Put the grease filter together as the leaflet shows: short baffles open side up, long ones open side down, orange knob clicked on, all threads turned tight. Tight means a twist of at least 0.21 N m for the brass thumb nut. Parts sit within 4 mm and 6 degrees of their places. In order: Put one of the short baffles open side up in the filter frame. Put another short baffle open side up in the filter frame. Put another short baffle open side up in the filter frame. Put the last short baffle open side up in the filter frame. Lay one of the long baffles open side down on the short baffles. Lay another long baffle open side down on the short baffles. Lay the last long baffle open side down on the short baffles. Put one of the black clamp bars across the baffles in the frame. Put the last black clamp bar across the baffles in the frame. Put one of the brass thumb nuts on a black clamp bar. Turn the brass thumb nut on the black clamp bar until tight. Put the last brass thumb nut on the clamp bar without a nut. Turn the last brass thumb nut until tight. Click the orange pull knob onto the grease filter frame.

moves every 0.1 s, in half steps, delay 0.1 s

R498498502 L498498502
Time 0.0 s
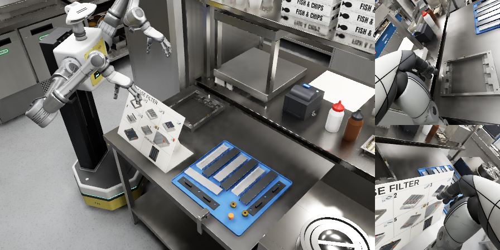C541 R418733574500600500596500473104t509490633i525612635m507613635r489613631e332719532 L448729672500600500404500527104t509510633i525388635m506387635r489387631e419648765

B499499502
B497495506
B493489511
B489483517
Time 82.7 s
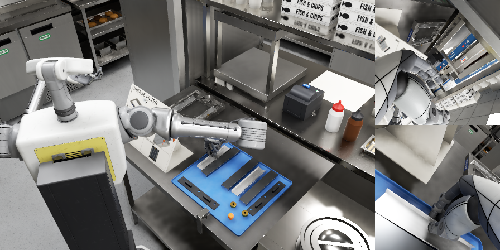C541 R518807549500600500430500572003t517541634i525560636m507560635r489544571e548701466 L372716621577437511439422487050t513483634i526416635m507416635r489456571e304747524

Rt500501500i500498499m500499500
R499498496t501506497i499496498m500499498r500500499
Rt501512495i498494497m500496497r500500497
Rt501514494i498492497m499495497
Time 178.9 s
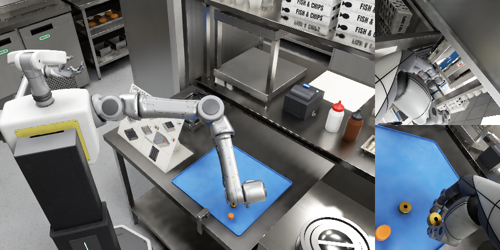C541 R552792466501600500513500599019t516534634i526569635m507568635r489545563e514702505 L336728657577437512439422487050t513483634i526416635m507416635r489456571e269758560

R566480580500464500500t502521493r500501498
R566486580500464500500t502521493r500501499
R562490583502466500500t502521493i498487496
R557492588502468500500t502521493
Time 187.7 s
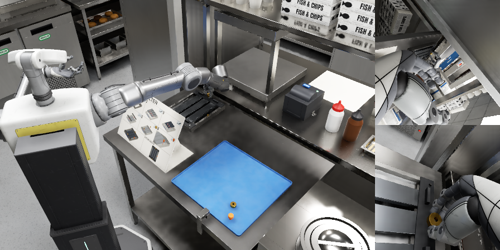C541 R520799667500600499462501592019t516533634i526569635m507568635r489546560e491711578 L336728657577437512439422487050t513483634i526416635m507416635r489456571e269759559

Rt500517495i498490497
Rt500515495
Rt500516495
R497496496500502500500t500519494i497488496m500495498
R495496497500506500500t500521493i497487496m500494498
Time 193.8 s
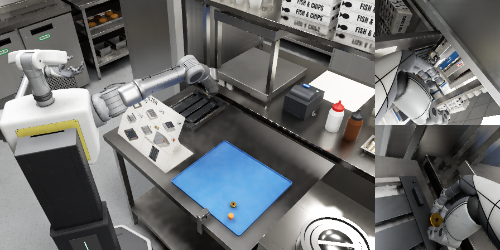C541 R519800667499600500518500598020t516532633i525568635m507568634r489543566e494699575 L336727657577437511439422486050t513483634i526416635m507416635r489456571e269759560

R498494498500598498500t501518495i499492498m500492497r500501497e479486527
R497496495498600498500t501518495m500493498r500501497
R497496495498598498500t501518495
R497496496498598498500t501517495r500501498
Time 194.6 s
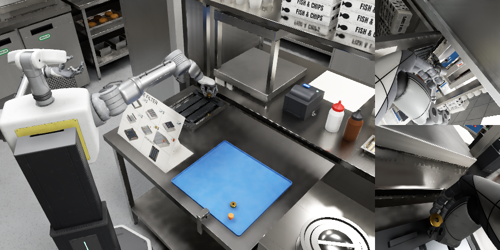C541 R519800668499600501600501494019t516532634i526568635m506566635r489546561e480700591 L336728657577437512439422487050t513483634i526416635m507416635r489456571e269759559

R497496495498556498500t500519495
R496496493500524498500t500519495
Rt500518494
Rt500518494
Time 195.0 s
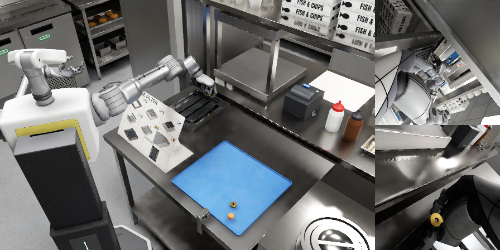C541 R519800668499600500592501462019t516532634i526568635m506566635r489546561e468711599 L336728657577437512439422487050t513483634i526416635m507416635r489456571e269759559

Rt500516495i498493498m500494498
Rt500507498i499497499m500497499
R497496495500496500500t500500501i501500500m500501500e489504508
R497484495500486500500t500499500i500501500
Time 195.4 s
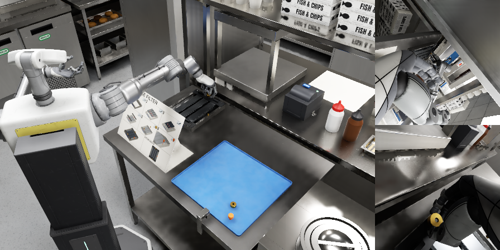C541 R519800668500600500593500462020t515532634i526568635m506567635r489546561e468711599 L336728657577437512439422487050t513483634i526416635m507416635r489456571e269759559

R499468494500474500500m500501500
R501468496500450500500t500499500i499501500
R501482496500422500500t500499500i500502500m500502500
R497494495502406500500t499495500i500506500m500507500r500499503e564452444
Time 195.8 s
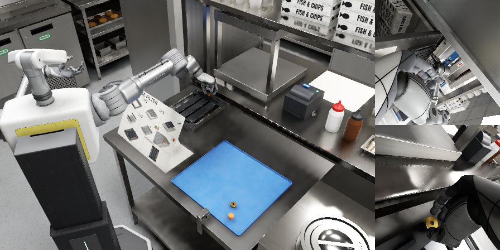C541 R519796668500600499600500490023t515530634i526570635m506568635r489546561e475701595 L336728657577437511439422487050t513483634i526416635m507416635r489456571e269759559

R497498495502402502500m500507500r500499506
R497498496500402502500r500499506
R497498496500402502500m501502500r500499506
R497498496502400502500r500498505e531496461
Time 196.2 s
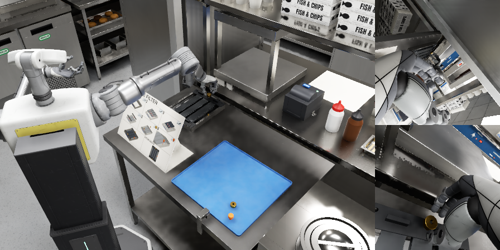C541 R519795668501600499581500559033t514526634i526575635m506575635r489545567e489692581 L336728657577437512439422487050t513483634i526416635m507416635r489456571e269759559

R501496496503400504500
R501496496503402504500
R500494500504402501500e488522519
R498494502502402502500e485556524
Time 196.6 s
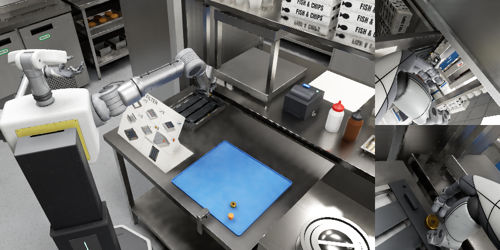C541 R519796668500600500520500598034t514526634i526575635m507576635r489543571e493691576 L336727657577437512439422487050t513483634i526416635m507416635r489456571e269759560

R500496500500406500500e486596521 Le503496505
R500500492498432500500
R500500490500468502500
hold
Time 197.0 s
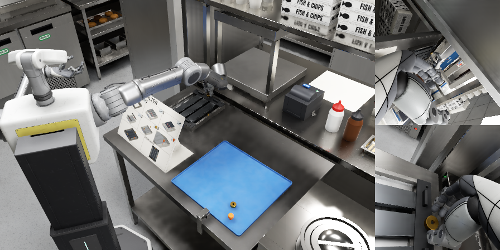C541 R519796668500600500463501593034t514526634i526576635m507576635r489543571e491704579 L336728657577438512439422487050t513483634i526416635m507416635r489456571e268759559

hold
Rt500501500i500501500
R496506499t501504500i500497500m500497500
R494516499498502500500t501507500i500494500m500493500e491534506
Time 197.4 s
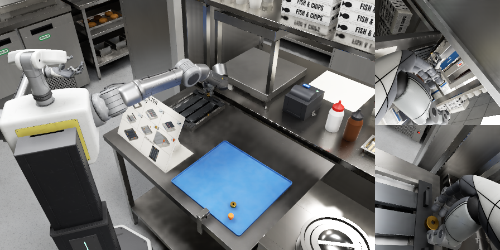C541 R519796668500600500462500592034t515526634i526576635m507576635r489543571e491706579 L336728657577437512439422487050t513483634i526416635m507416635r489456571e268759559

R496516499t502510500i500491500m500490500e493536504
R498510498500504500500t502510500i500490500m500489500e492524502
Rt500503499i499501500m500500499e495514503
R495498495500506500500t501511496i499500499m499498497r500501498
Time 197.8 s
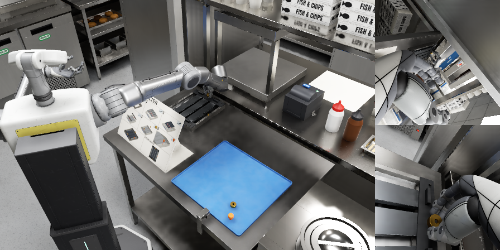C541 R519799668499600499464500593021t515531635i526567636m507568636r489543571e490710579 L336727657577437512439422487050t513483634i526416635m507416635r489456571e268759560

R497500496500516500500t502518493i499497498m499494496r500500497
R497498496500530500500t501518494i499494498m499492497r500500497
R495496497502556498500t501519494i499493498m500491497r500500497
R496496499502582498500t501518495i499492498r500500497
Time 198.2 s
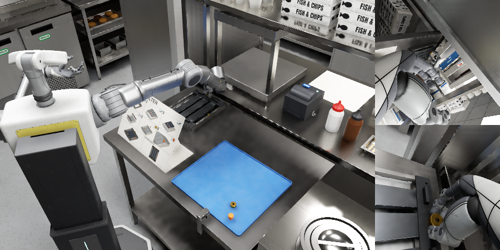C541 R519800668499600499480501598019t516533634i526568635m506569634r489543568e492706578 L336728657577437512439422487050t513483634i526416635m507416635r489456571e268759560

R496494499500596500500t501518494i499493498r500500497
R496494501500598500500t501518494r500501497e474452530
R496494501502598498500t501518494r500501497e474476532
R497496496499600496500t501518494r500501497e477504527
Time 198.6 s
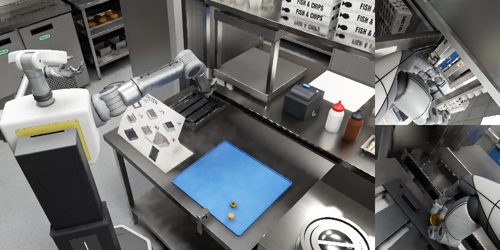C541 R519799669499600500548500588019t516533634i526568635m507569635r489544564e492694578 L336727657577437512439422486050t513483634i526416635m507416635r489456571e268759560

R499496494498600498500t501518494
R499496494498598498500t501518494r500501498
R499494494498598498500t500517495
R499494494498598498500t500517495r500502499
